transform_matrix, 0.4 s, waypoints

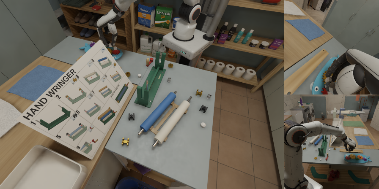R 623 -173 120, 0 2 -100, 57 -82 -1, 10, tips 21 50 176, 34 82 179, 8 81 177, -14 60 79, -31 60 72. Base. Camera 984 503 593, -40 -43 -81, -73 68 0
matrix: 0.825 0.566 0.001 0.623 0.566 -0.825 0.017 -0.173 0.011 -0.013 -1.000 0.120; gripper: 0.010; thumb: 0.021 0.050 0.176; index: 0.034 0.082 0.179; middle: 0.008 0.081 0.177; ring: -0.014 0.060 0.079; little: -0.031 0.060 0.072
base: 0.000 0.000 0.000

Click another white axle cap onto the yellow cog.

matrix: 0.886 0.463 0.004 0.630 0.463 -0.886 -0.004 -0.231 0.001 0.005 -1.000 0.089; gripper: 0.000; thumb: 0.023 0.069 0.170; index: 0.031 0.069 0.174; middle: 0.008 0.074 0.174; ring: -0.014 0.061 0.079; little: -0.030 0.059 0.072
